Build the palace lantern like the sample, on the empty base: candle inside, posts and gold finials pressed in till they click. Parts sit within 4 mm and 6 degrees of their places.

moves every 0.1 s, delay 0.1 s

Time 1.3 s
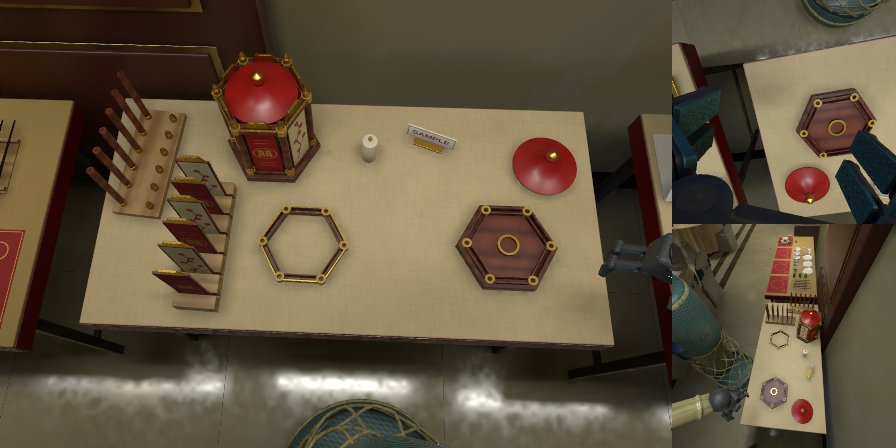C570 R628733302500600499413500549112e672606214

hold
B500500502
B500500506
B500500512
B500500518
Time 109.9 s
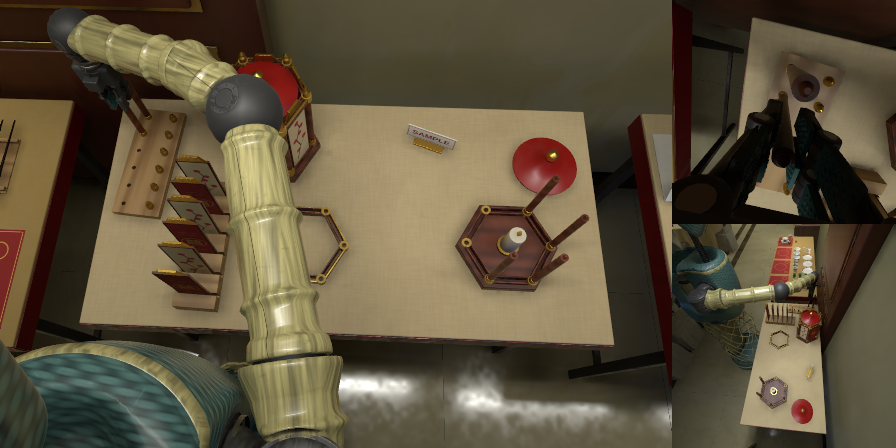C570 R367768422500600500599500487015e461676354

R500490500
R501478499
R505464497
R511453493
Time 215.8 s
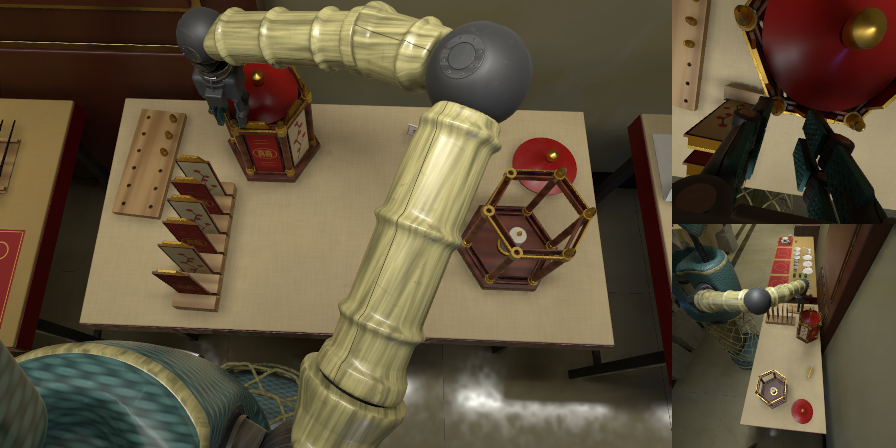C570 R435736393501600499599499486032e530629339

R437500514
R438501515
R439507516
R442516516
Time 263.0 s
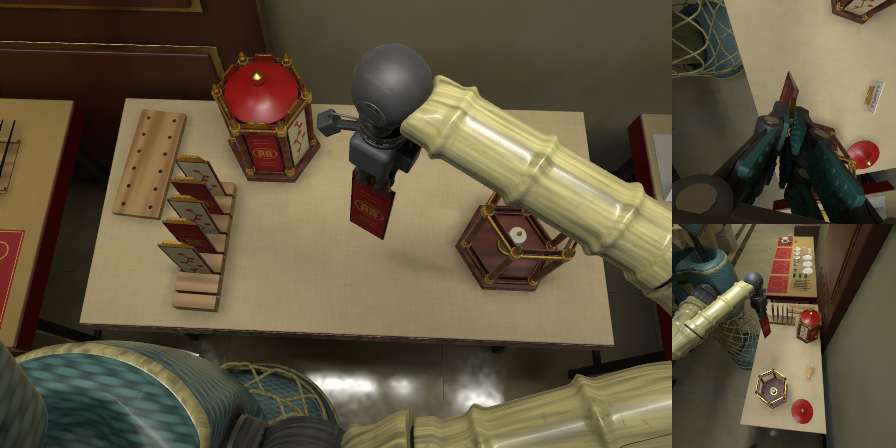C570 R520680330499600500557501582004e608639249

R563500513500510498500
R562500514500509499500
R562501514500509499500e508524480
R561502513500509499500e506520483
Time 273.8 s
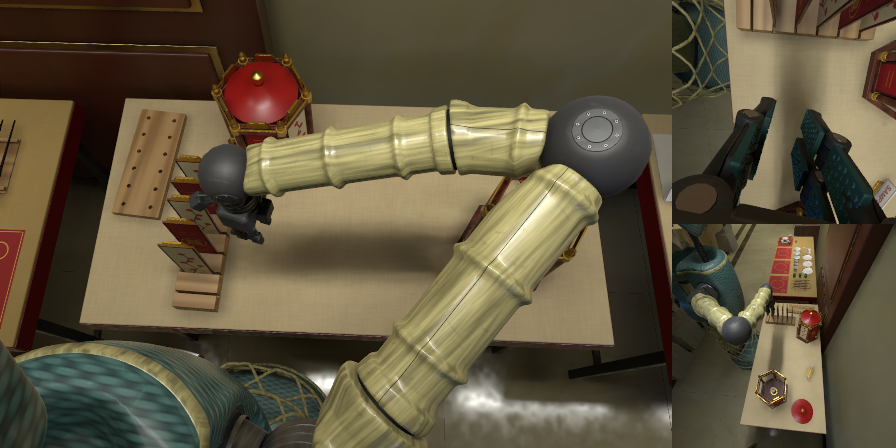C570 R450735329500600501527499596028e559636326

R436500494500492501500e437499540
R438502494500491501500e437502535
R443509495500492501500e441506530
R453516496500493501500e450512525
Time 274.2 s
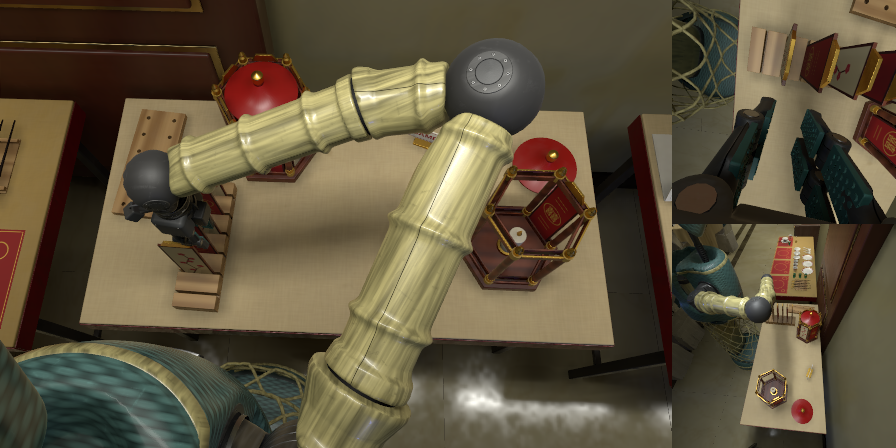C570 R424736327501600500514500599028e532636341

R473520497
R489519499
R498512499
hold
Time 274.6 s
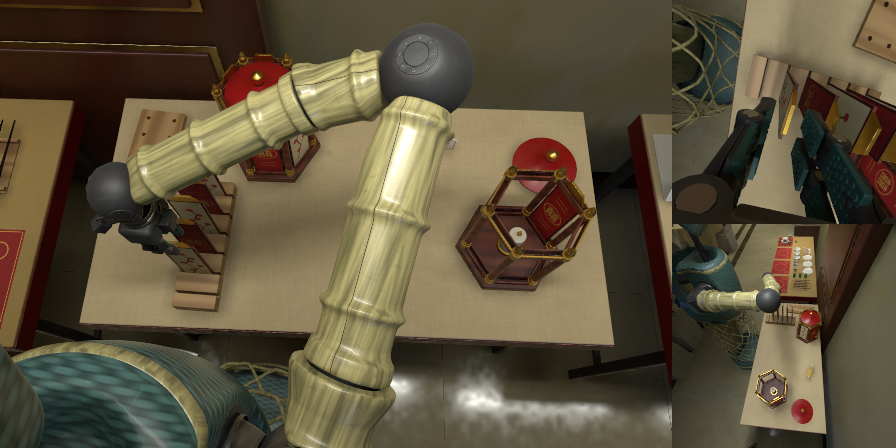C570 R414744326500600500510500600028e523641346

hold
R499500500
hold
hold
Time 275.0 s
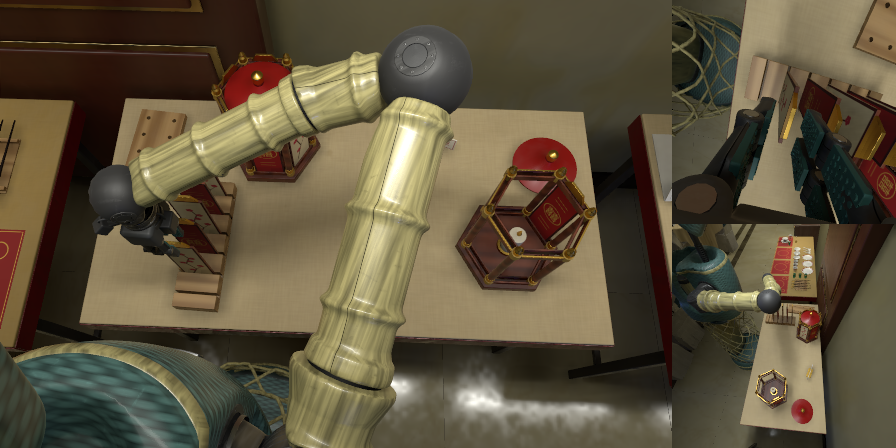C570 R413744326500600500510500600028e523641346

R501501501
hold
hold
R500501499
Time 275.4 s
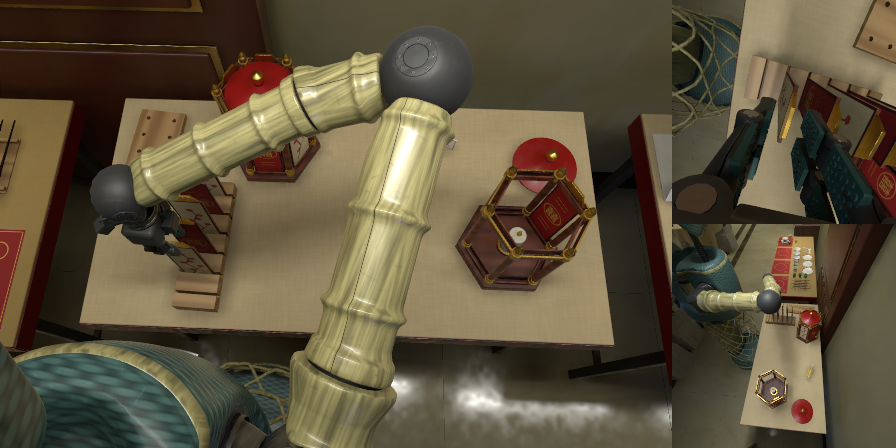C570 R414744326500600500510500600028e524641346

R499509499500499500500
R499517499500498500500
R499519500
R499516500
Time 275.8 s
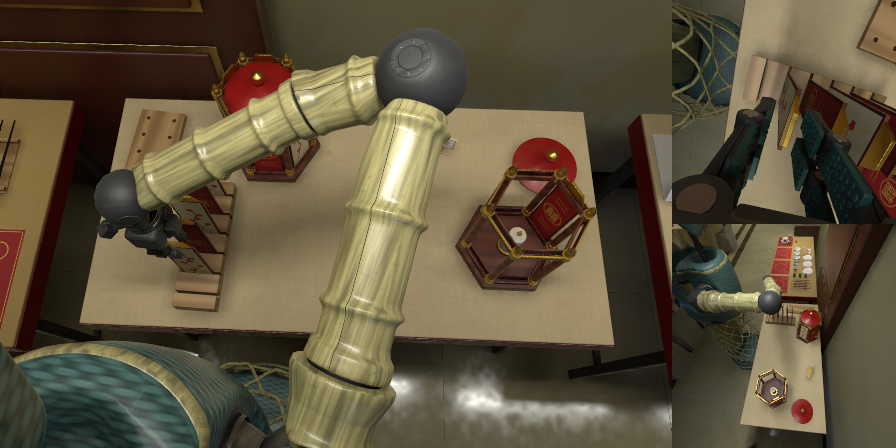C570 R413751326500600500508500600028e522644347

R500510500
hold
hold
hold
R499500500500500500472
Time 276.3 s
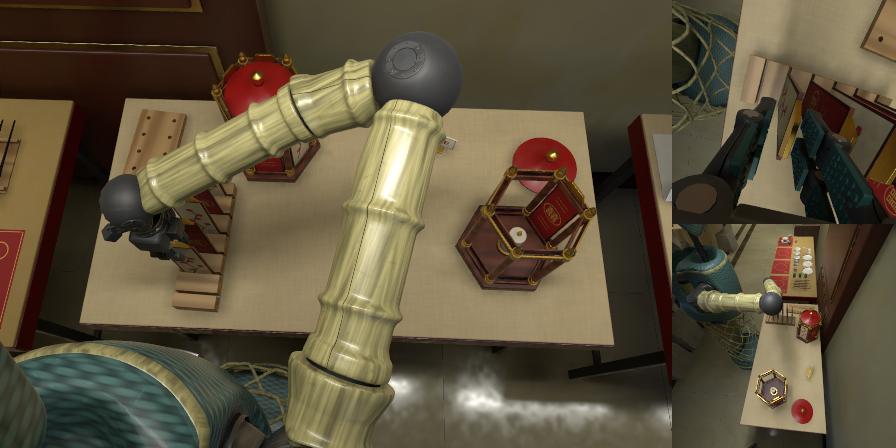C570 R413752326500600500508500600028e521646348

hold
hold
hold
hold
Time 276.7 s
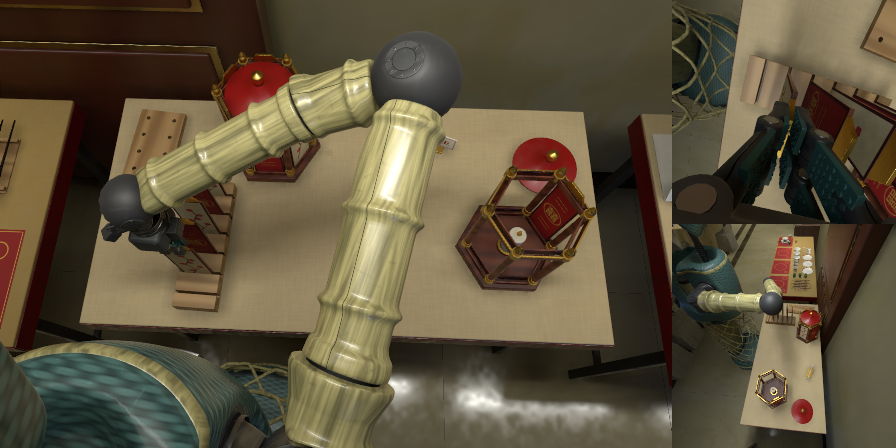C570 R413752326500600500508500600004e521646348

hold
R500493500
R500483500
R500472499e508486494
R500465499
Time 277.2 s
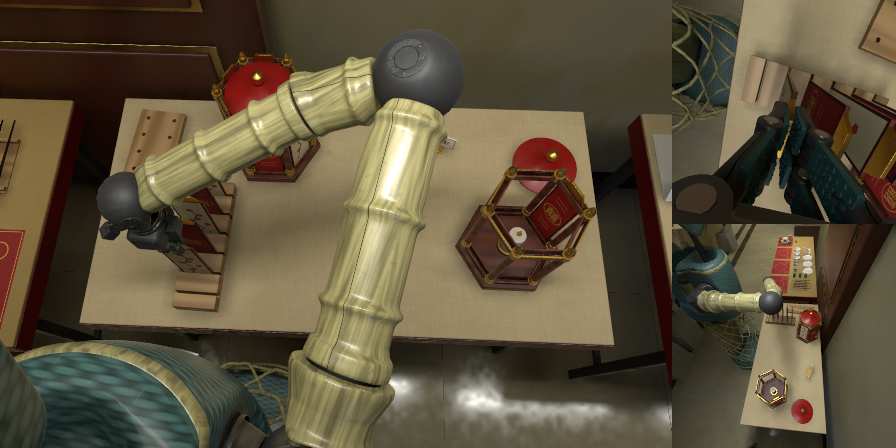C570 R413746326500600500508500600004e523642346

R501457500
R503448500
R505442500500499500500
R508439500e519471480
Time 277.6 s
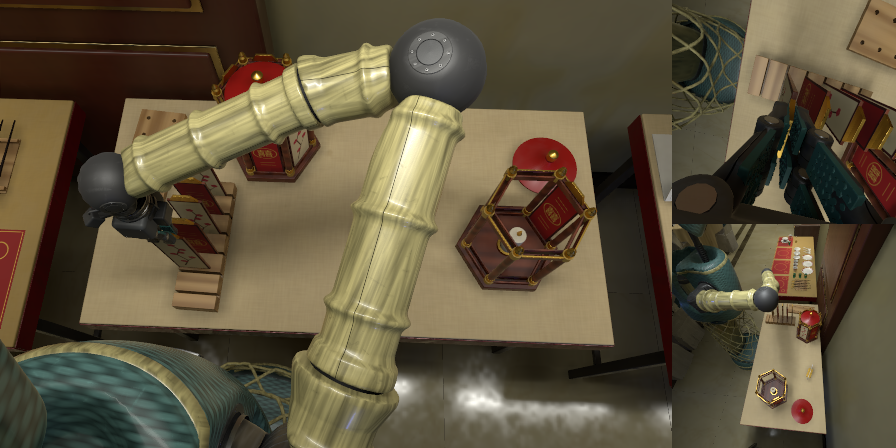C570 R414727326499600500508500600004e529629340

R512440500500498499500e523475479
R517440501499497499500
R524442501499496500500
R531445501500495500500
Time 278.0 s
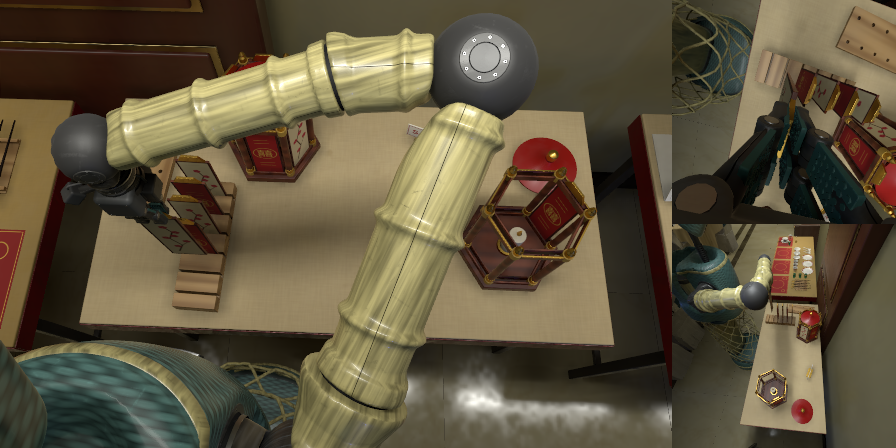C570 R420701326500600500504500600004e541619329

R541453501500494499500
R549463501500493499500e549503468
R555475502500492499500
R560487502499491499500
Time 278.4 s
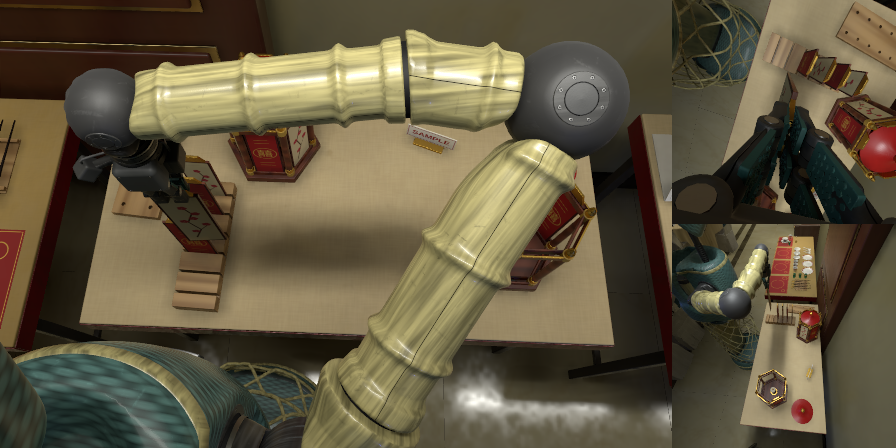C570 R439682326499600501495499600004e562619314

R563494502499490499500
R564498502500490499500e554529457
R563501502500490499500e550531456
R564501502500490499500e546530452
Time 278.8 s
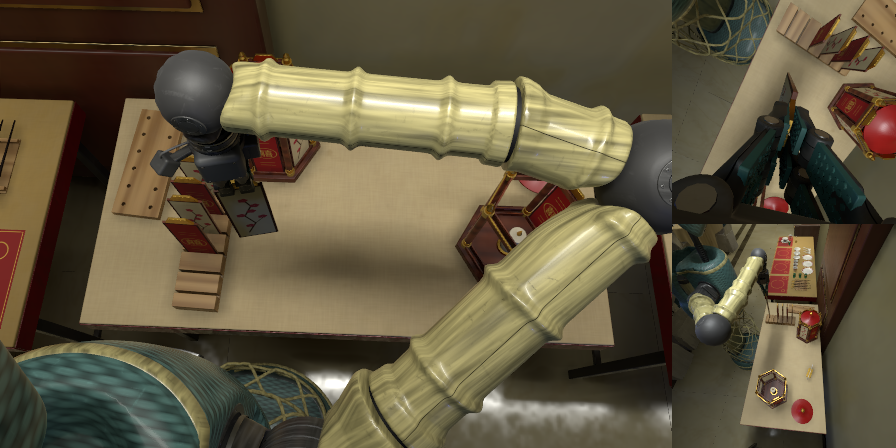C570 R469680327499600500478500598004e585631296

R563500502500490499500e541529451
R563501501500490499500e536530450
R563501502500491498500e533528449
R564501502500491498500e528527449
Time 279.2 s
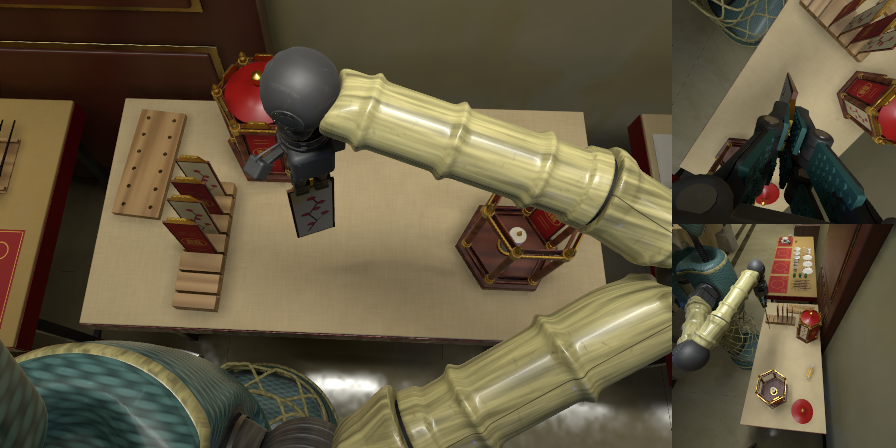C570 R493680328499600500466499594004e602643274

R564501502500490499500e524527449
R564501502500490499500e520525450
R564501502500490499500e516524453
R563501502500490498500
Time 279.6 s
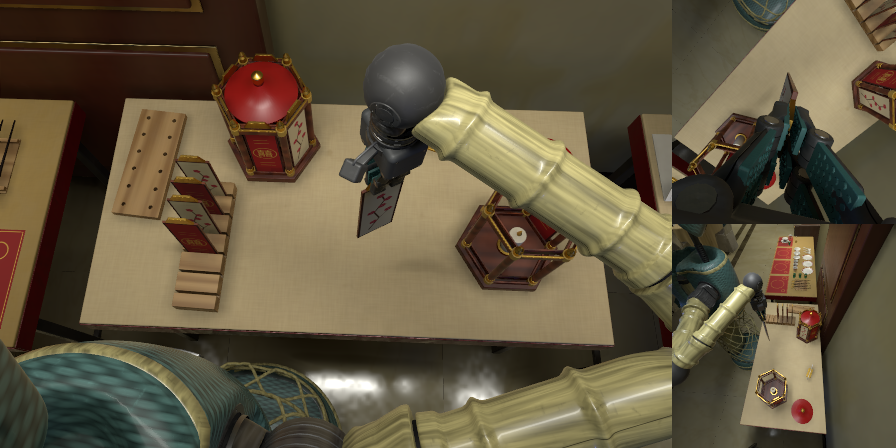C570 R520680328499600500452499588004e611654252

R563501502500491498500
R563501502500491499500
R561501501500490499500
R559500501500491498500
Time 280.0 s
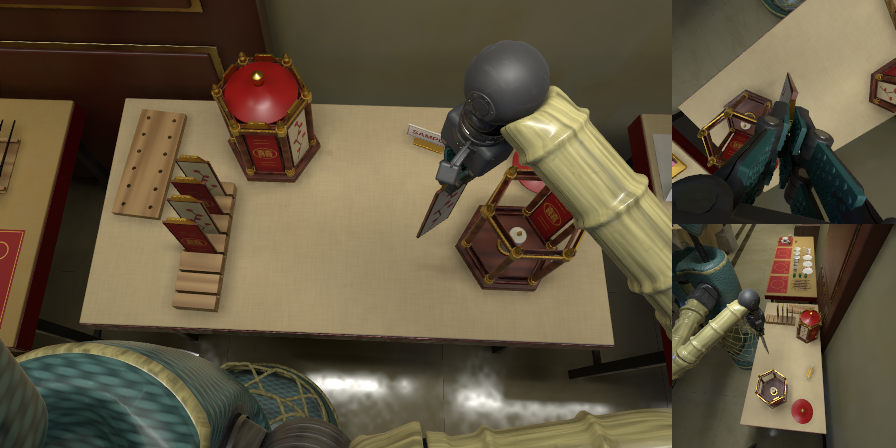C570 R547680329499600500440499580004e614662235

R557500502500491498500
R554501502500492499500
R551501502500492499500
R548501501500492499500
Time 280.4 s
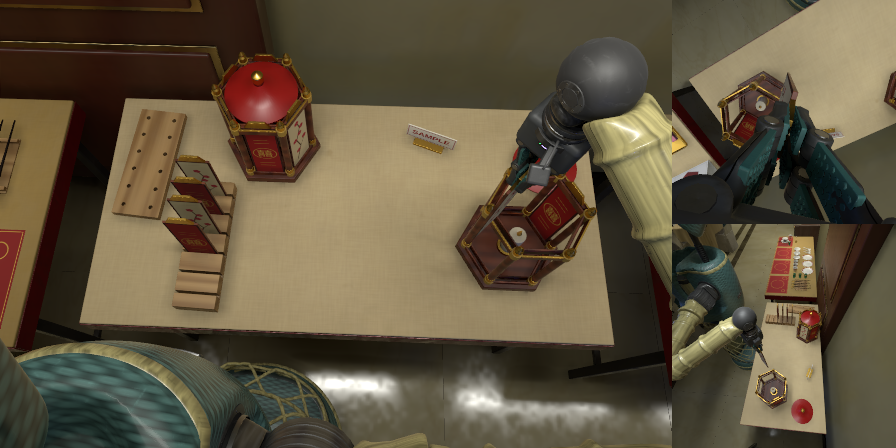C570 R571680330499600500430499572004e615666226

R546501501500493498500
R543501501500494498500
R540500502500494499500
R538500501500494499500
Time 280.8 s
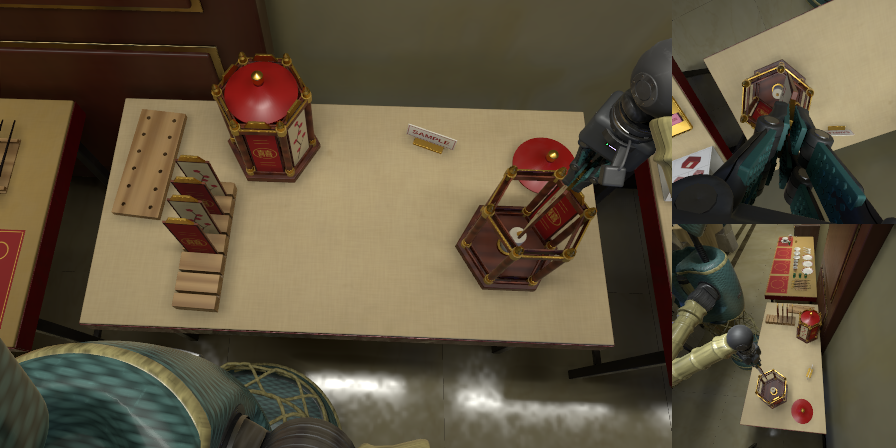C570 R592680330499600500423499563004e615668221

R535501501500495499500
R532502501500495499500
R529503501500495499500
R525505501500496499500
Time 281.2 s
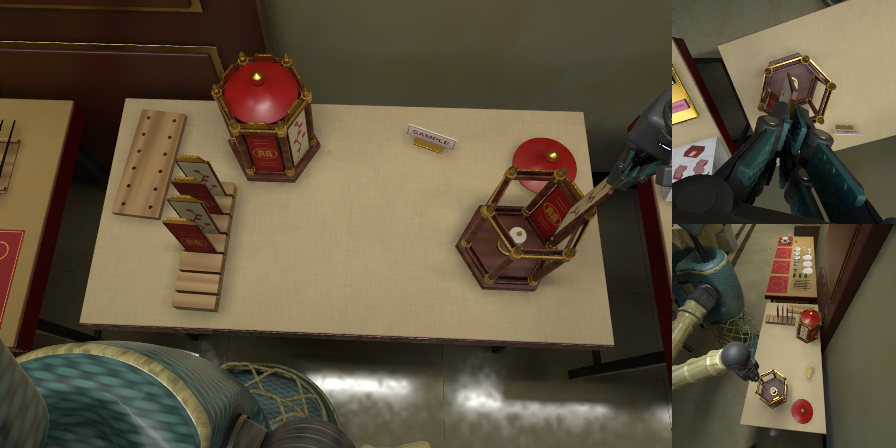C570 R605680331499600500418499558004e615668220

R522508501500497499500
R516512500500497499500
R510514500
R504513500
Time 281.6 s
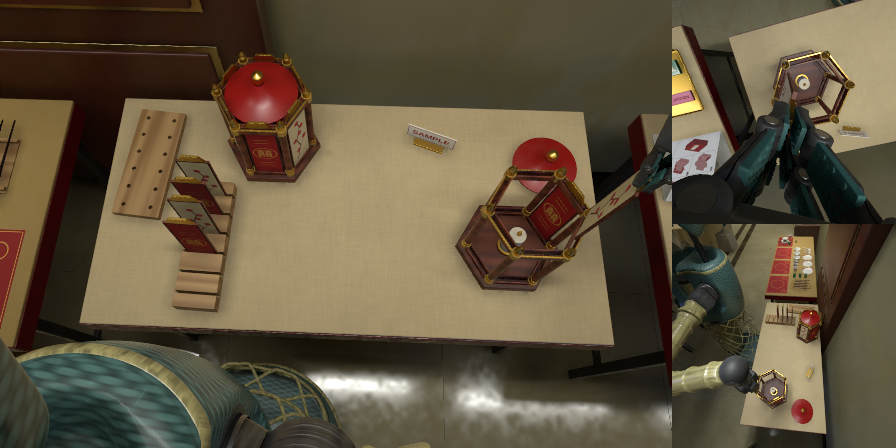C570 R614684331499600500416500554004e615670218

R501512500
R498510500
R497506501
R497502501
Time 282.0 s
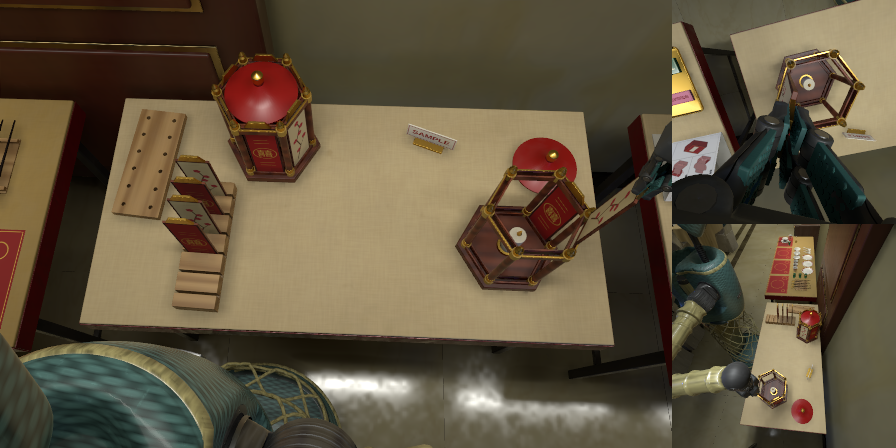C570 R615690331500600500416500554004e615671217

hold
hold
R497498500
hold
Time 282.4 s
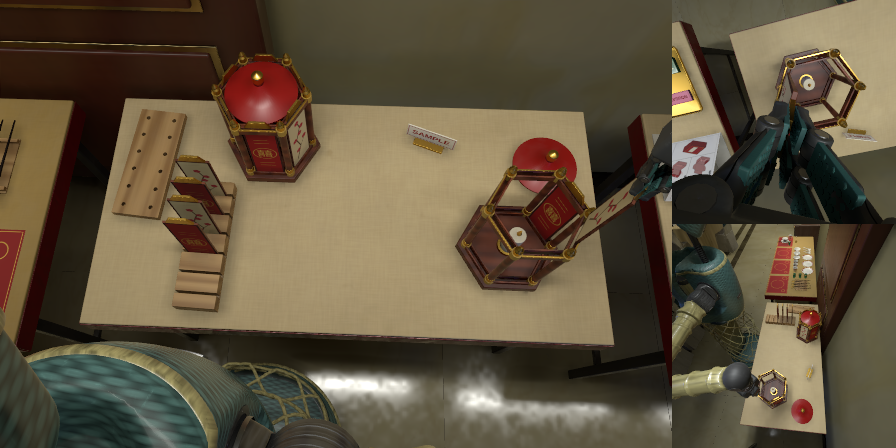C570 R615690331500600500416500554004e615671218

hold
R496498500
R496498500
hold
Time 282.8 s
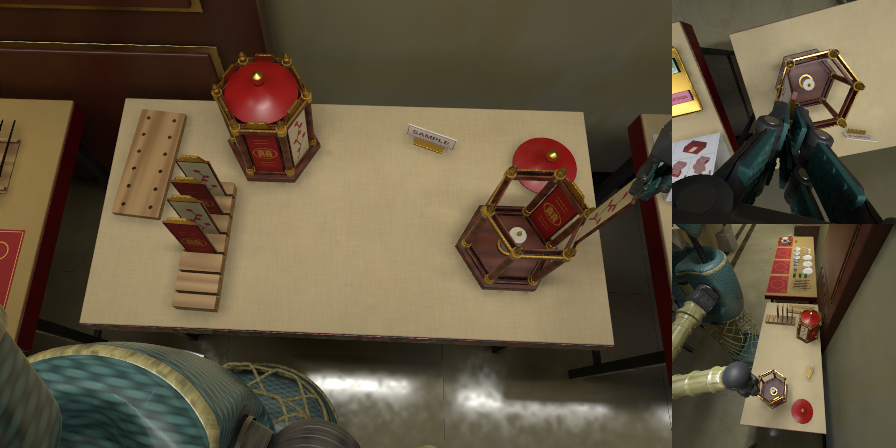C570 R615690331500600500416500554004e615670218

hold
hold
R499500500
hold
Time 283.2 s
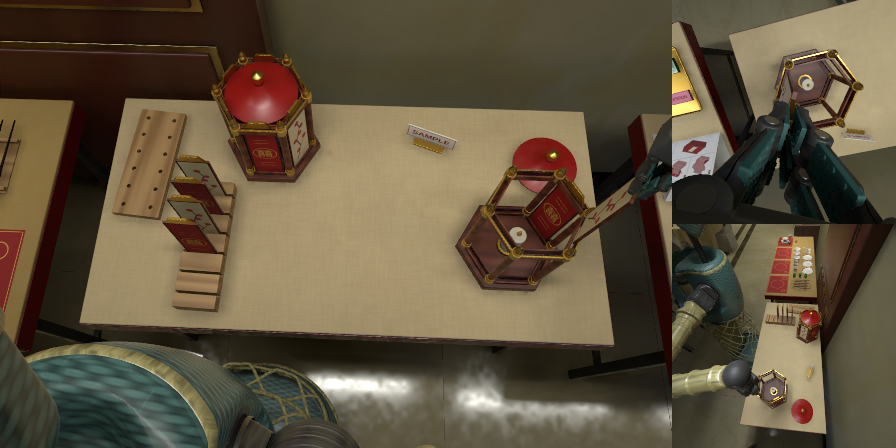C570 R614689331500600500416500554004e615670218

hold
hold
hold
hold
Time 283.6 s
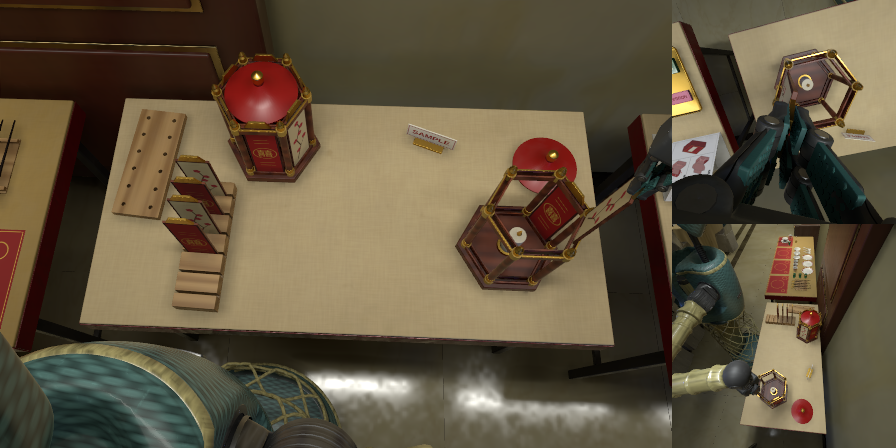C570 R614689331500600500416500554004e615671217

hold
hold
hold
hold
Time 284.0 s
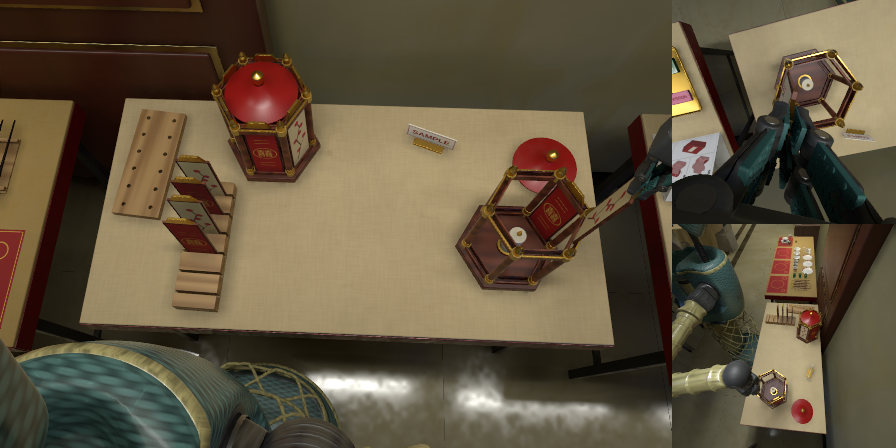C570 R614690331500600500416500554004e615671217

hold
hold
hold
hold
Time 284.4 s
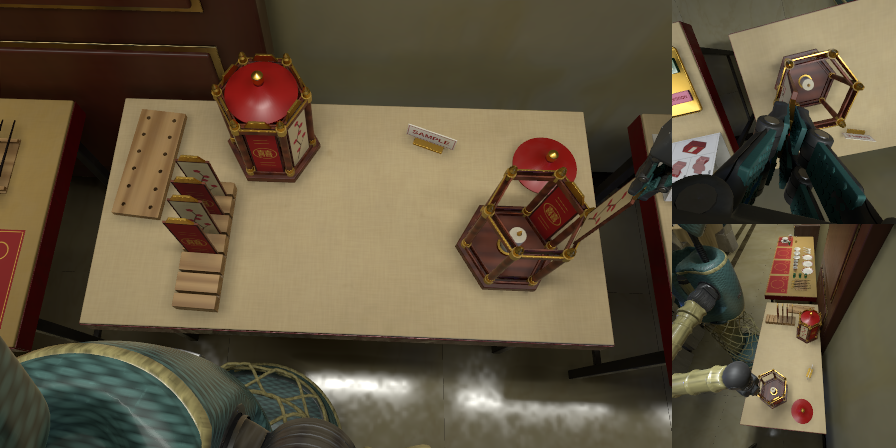C570 R615690331500600500416500554004e615671217

hold
hold
hold
hold
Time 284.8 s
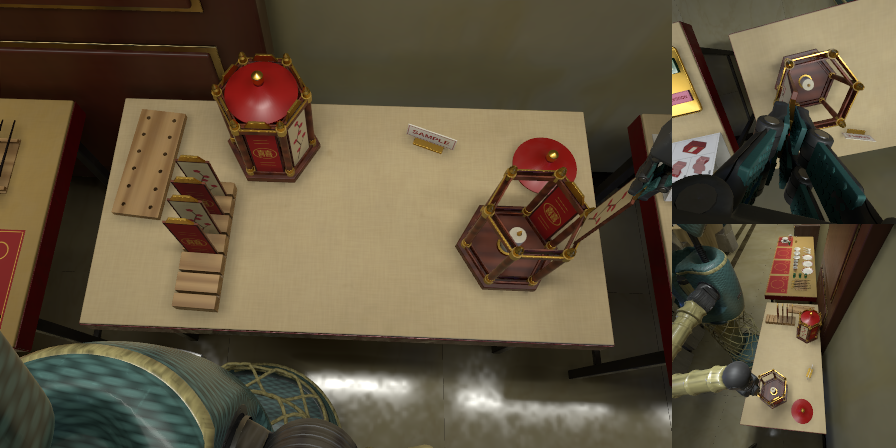C570 R615690331500600500416500554004e615671217

hold
hold
hold
hold
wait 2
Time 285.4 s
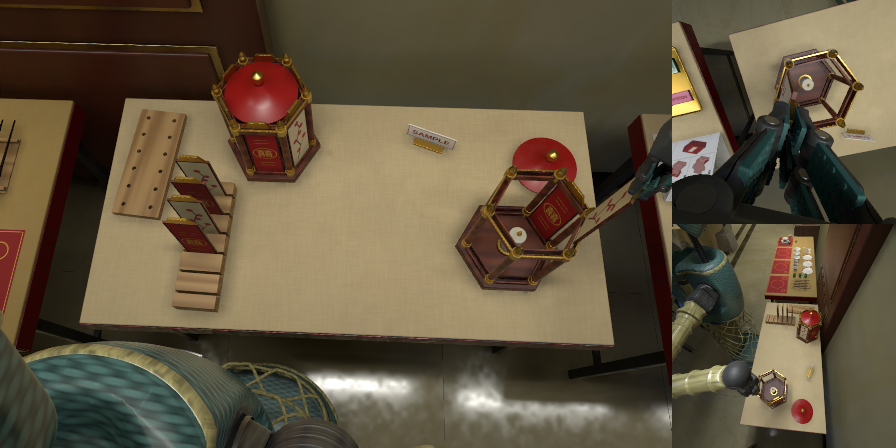C570 R614690331500600500416500554004e615670218

hold
hold
hold
hold
hold
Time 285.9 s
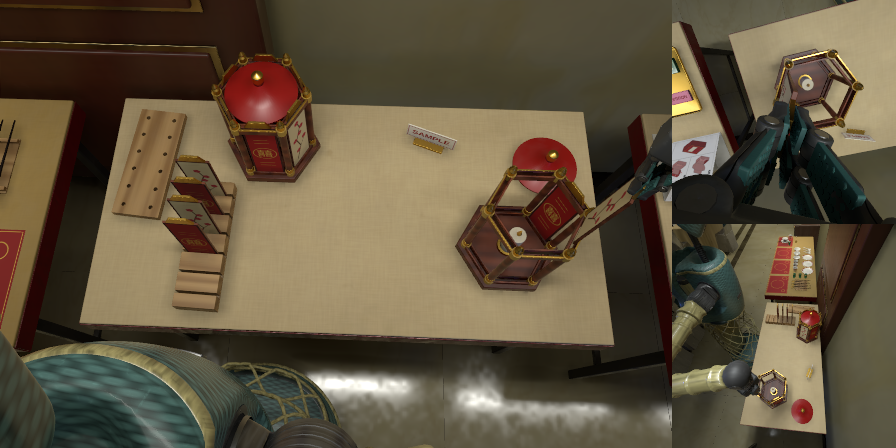C570 R614690331500600500416500554004e615671217

hold
hold
hold
hold
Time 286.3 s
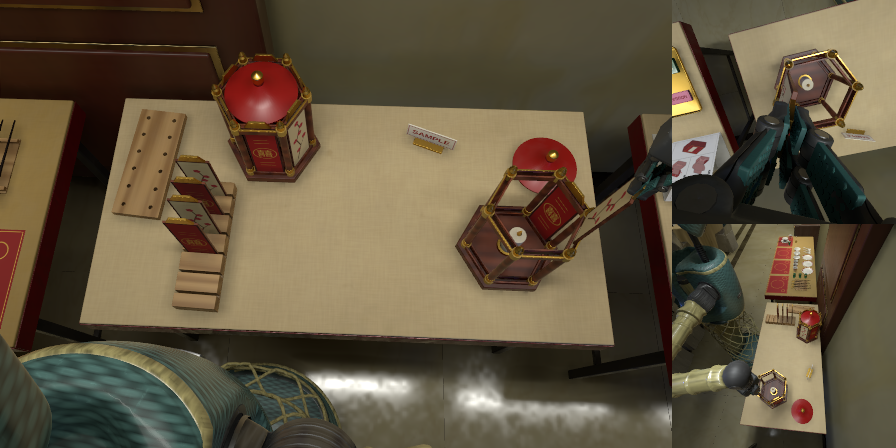C570 R614690331500600500416500554004e615671217

hold
hold
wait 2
R499501499
R499503499
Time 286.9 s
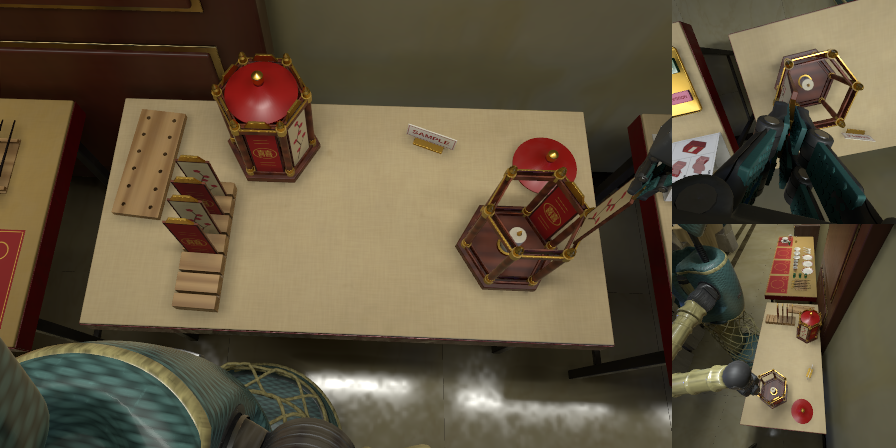C570 R614690331500600500416500554004e615671217

R499504499
R499504498499500500500
R499504498
R499504499
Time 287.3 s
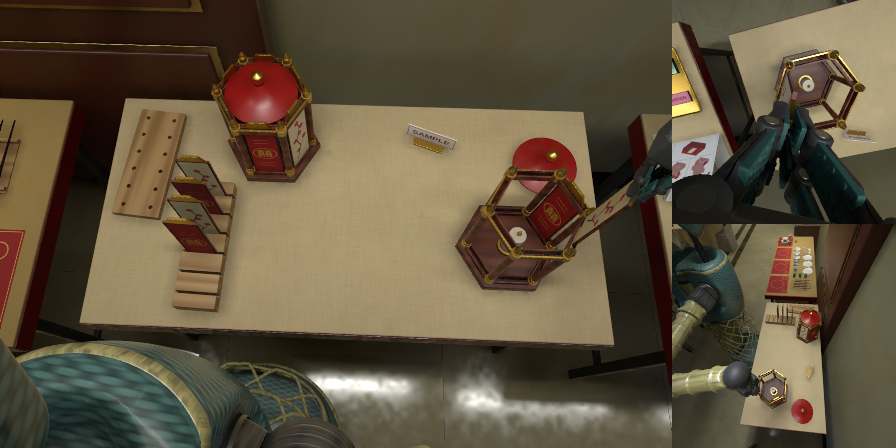C570 R615692330500600499416500554004e615671216

R499504499
R499504500
R498505500
R498505500
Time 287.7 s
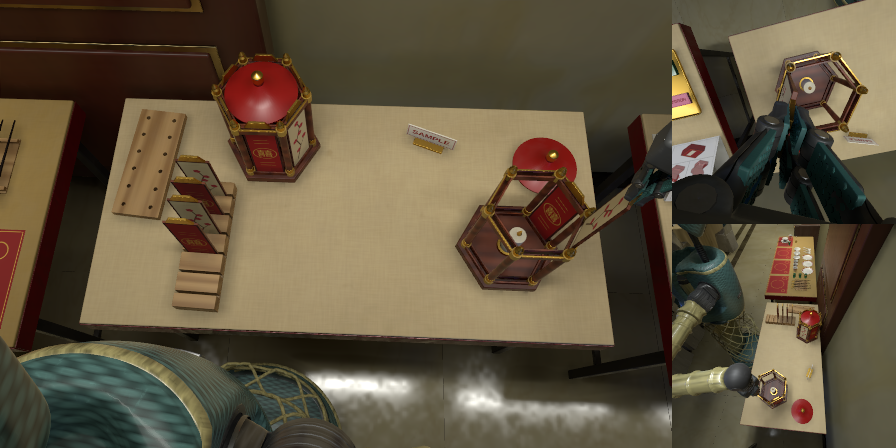C570 R615694330500600499416500554004e615672216

hold
hold
hold
R498511500
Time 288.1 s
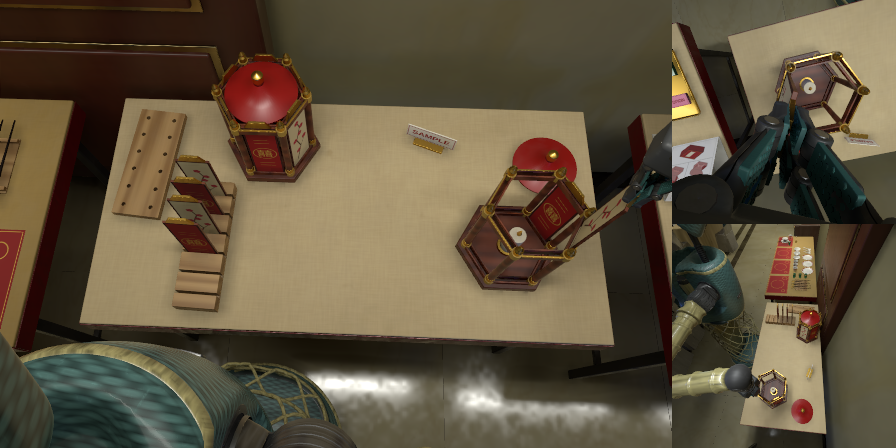C570 R615695330500600499416500554004e615672216

R498526500
R498540500
R499548500
R500554500500499500500
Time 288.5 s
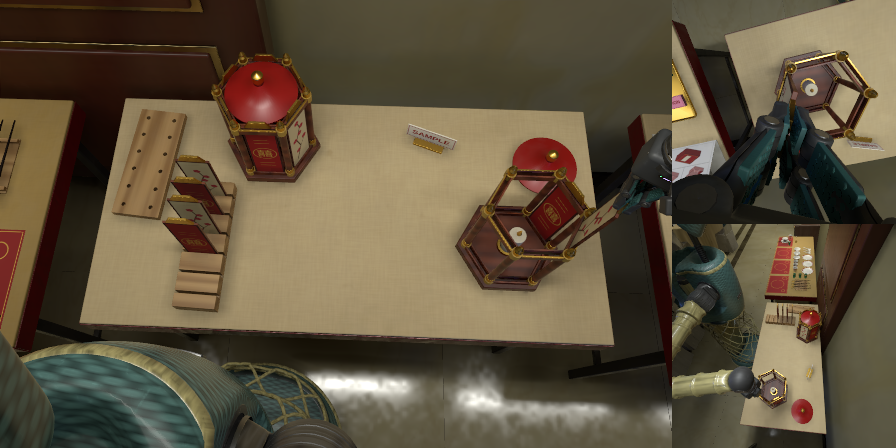C570 R614711330500600499416500554004e615674213

R500556500
R500556500
R500553500
R500545499
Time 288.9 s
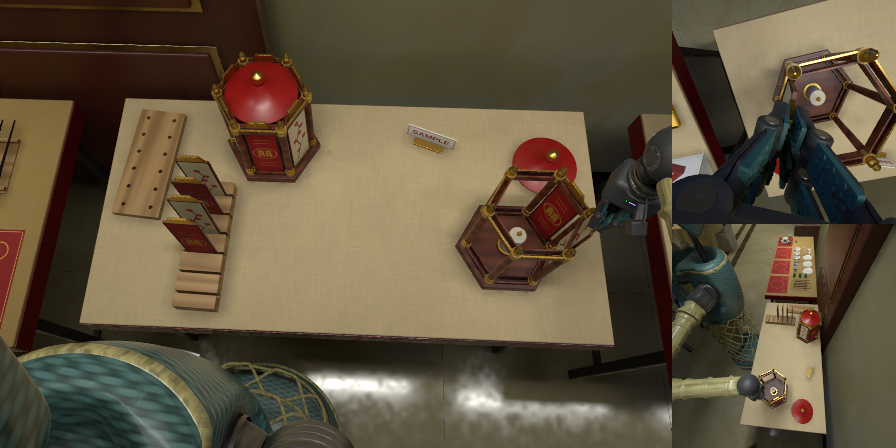C570 R615732330500600499415501553004e615677211

R499535500
R499523500
R499515500
R499510500
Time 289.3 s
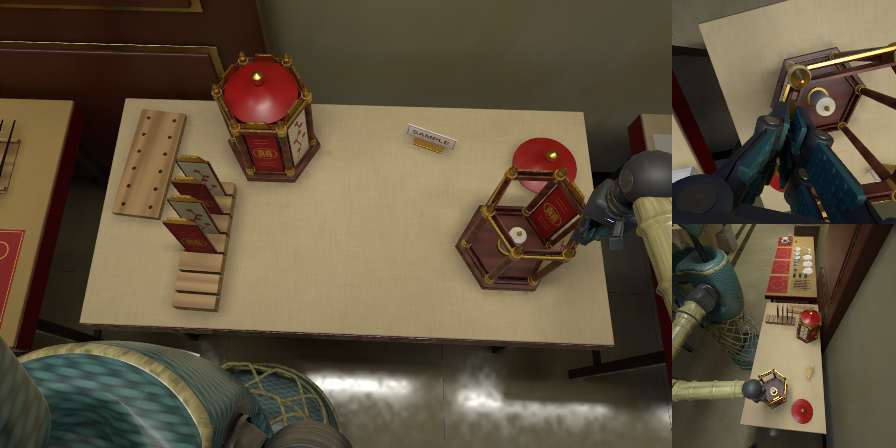C570 R615746330500600499415500553004e615678211

R499509500
R498505500
hold
hold
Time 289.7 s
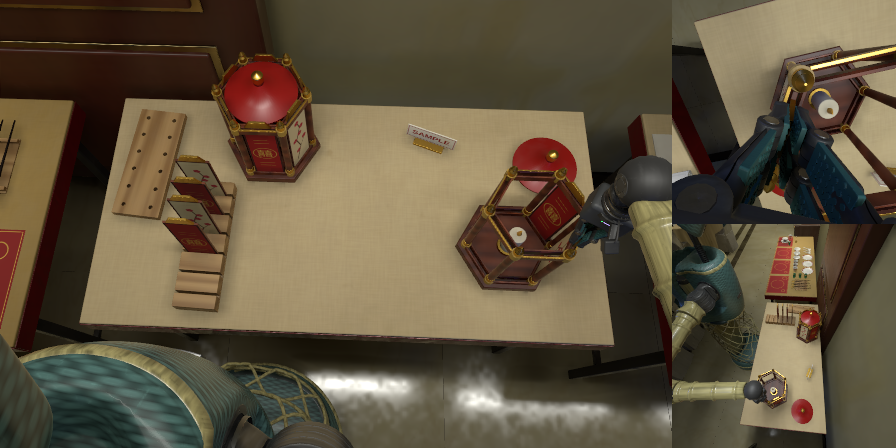C570 R615749330500600499415500553004e615678211

hold
hold
hold
R500500500500500500500
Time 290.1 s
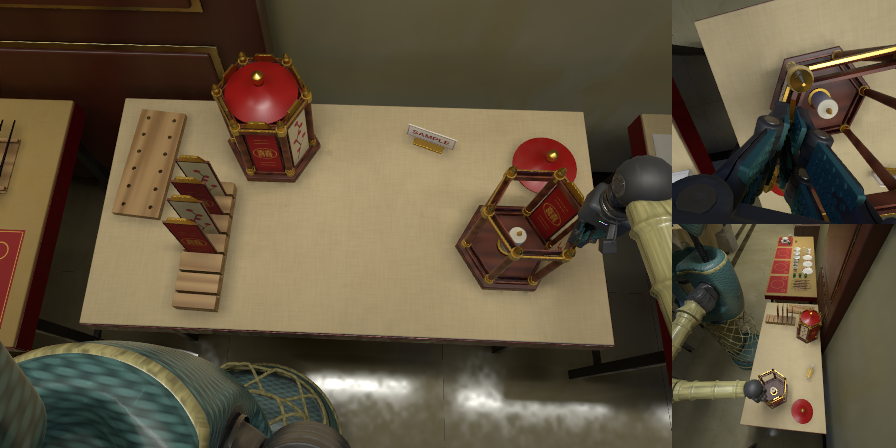C570 R614749330500600499415501553004e615678211

hold
hold
R499500500
R499499500500500500500
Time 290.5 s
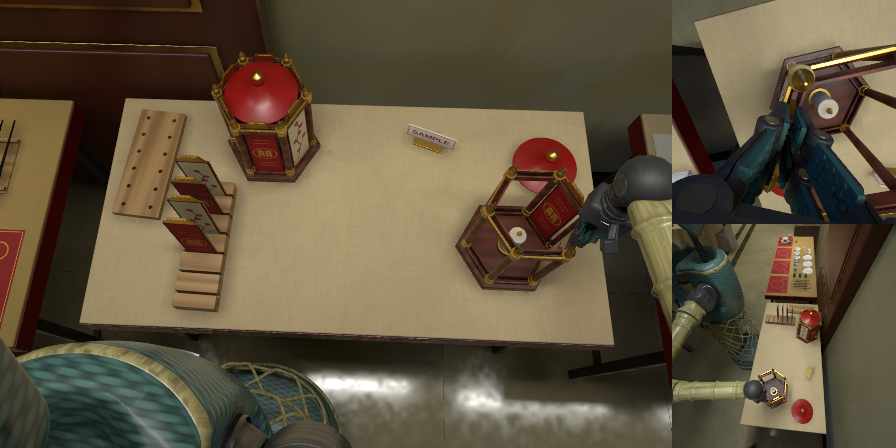C570 R615749330500600499415500553004e615678211

hold
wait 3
R499499500500500500522
hold
hold
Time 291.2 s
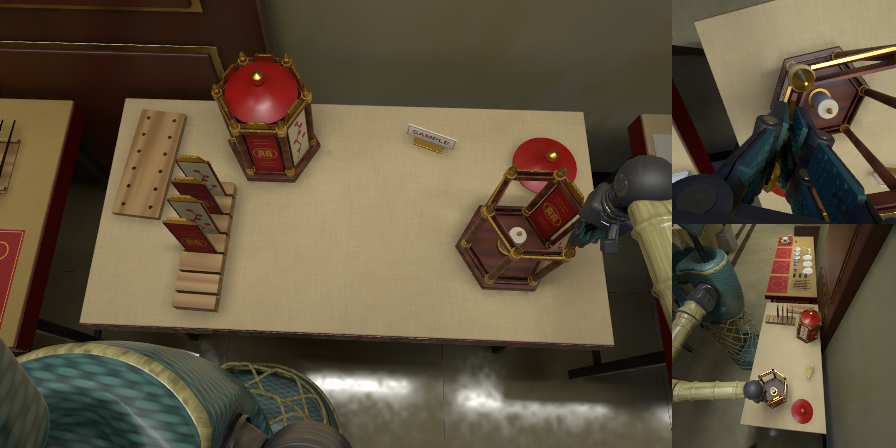C570 R615749330500600499415500553024e615678211

hold
R498494500
R498485499
R494474499500501499500
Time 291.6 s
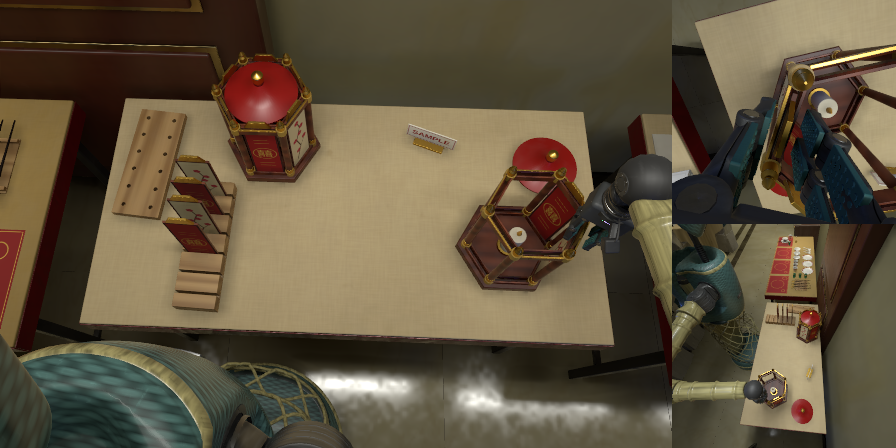C570 R615746330500600499415500553028e615678211

R486466500500502499500
R471469502500504500500
R452485503500507500500
R439496504500509500500
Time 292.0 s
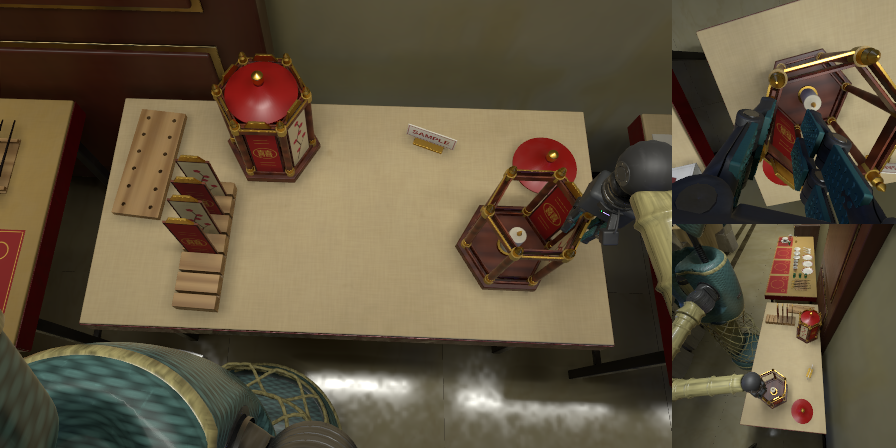C570 R604735330500600500419500558028e615677212

R434499504500510500500
R434500503500510501500
R434500503499510501500
R436500503499509501500
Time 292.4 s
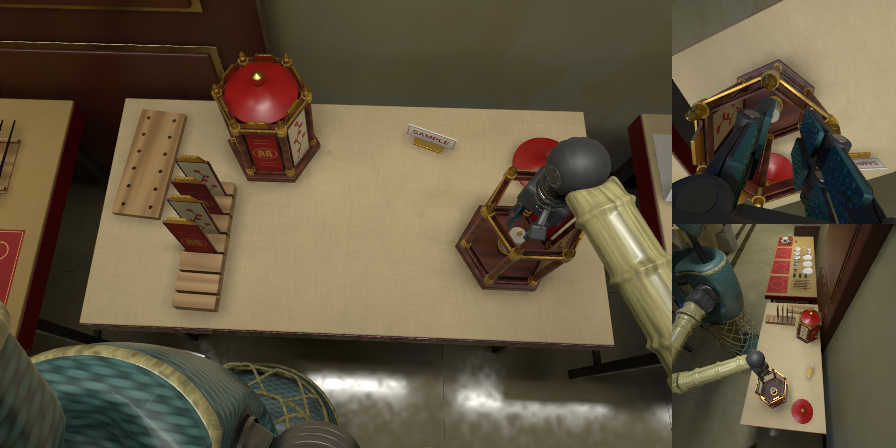C570 R577735331501600499428501570028e615674219

R436501504500509501500
R438502503500510501500e501496527
R440502502500510501500
R442502502500510502500
